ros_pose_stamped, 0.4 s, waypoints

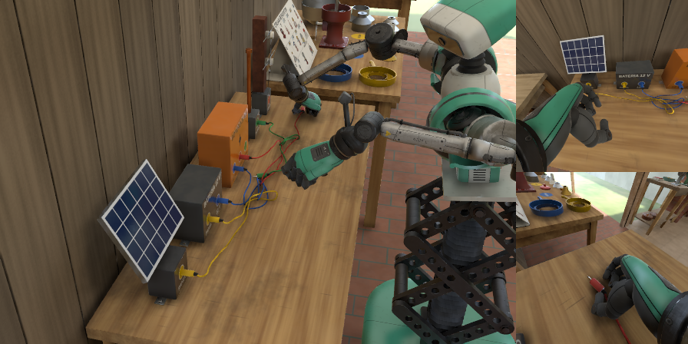R 549 -450 821, 27 -36 -89, -82 -57 -1, 18, tips 17 23 107, 17 69 108, 6 44 72, -10 40 62, -21 39 57. L 418 396 1076, 17 -39 -91, -90 -43 1, 15, tips 17 -26 107, 17 -68 107, 6 -43 74, -10 -40 66, -21 -39 60. Base. Camera 262 1528 1807, 19 -82 -53, -97 -23 0
right_pose: {position: {x: 0.5494, y: -0.4503, z: 0.8211}, orientation: {x: 0.862, y: -0.450, z: 0.209, w: 0.101}}
right_gripper: {position: 0.0178}
right_thumb: {thumb_x: 0.0167, thumb_y: 0.0233, thumb_z: 0.1065}
right_index: {index_x: 0.0170, index_y: 0.0687, index_z: 0.1081}
right_middle: {middle_x: 0.0060, middle_y: 0.0435, middle_z: 0.0716}
right_ring: {ring_x: -0.0098, ring_y: 0.0398, ring_z: 0.0616}
right_little: {little_x: -0.0215, little_y: 0.0393, little_z: 0.0572}
left_pose: {position: {x: 0.4182, y: 0.3960, z: 1.0764}, orientation: {x: 0.825, y: -0.522, z: 0.180, w: 0.121}}
left_gripper: {position: 0.0149}
left_thumb: {thumb_x: 0.0169, thumb_y: -0.0259, thumb_z: 0.1068}
left_index: {index_x: 0.0174, index_y: -0.0684, index_z: 0.1074}
left_middle: {middle_x: 0.0058, middle_y: -0.0433, middle_z: 0.0745}
left_ring: {ring_x: -0.0097, ring_y: -0.0402, ring_z: 0.0659}
left_little: {little_x: -0.0214, little_y: -0.0393, little_z: 0.0600}
base: {forward: 0.0000, left: 0.0000, turn_left: 0.000}

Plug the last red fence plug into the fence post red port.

right_pose: {position: {x: 0.5482, y: -0.4491, z: 0.8259}, orientation: {x: 0.861, y: -0.451, z: 0.210, w: 0.100}}
right_gripper: {position: 0.0154}
right_thumb: {thumb_x: 0.0167, thumb_y: 0.0251, thumb_z: 0.1064}
right_index: {index_x: 0.0171, index_y: 0.0680, index_z: 0.1077}
right_middle: {middle_x: 0.0061, middle_y: 0.0437, middle_z: 0.0745}
right_ring: {ring_x: -0.0103, ring_y: 0.0401, ring_z: 0.0653}
right_little: {little_x: -0.0216, little_y: 0.0394, little_z: 0.0591}
left_gripper: {position: 0.0147}
left_thumb: {thumb_x: 0.0169, thumb_y: -0.0258, thumb_z: 0.1068}
left_index: {index_x: 0.0173, index_y: -0.0684, index_z: 0.1073}
left_ring: {ring_x: -0.0097, ring_y: -0.0407, ring_z: 0.0656}
left_little: {little_x: -0.0217, little_y: -0.0394, little_z: 0.0595}
base: {forward: 0.0001, left: -0.0001, turn_left: 0.000}
